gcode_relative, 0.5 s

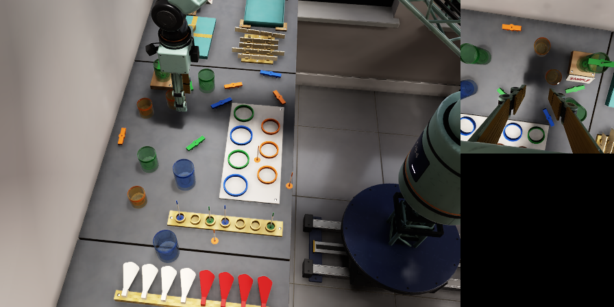R 892 -97 919, 0 0 -100, 0 -100 0, 66. Base. Camera 650 799 1979, 5 -55 -84, -99 -10 0

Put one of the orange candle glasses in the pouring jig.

G91 G1 X9.9 Y-7.0 Z-4.9
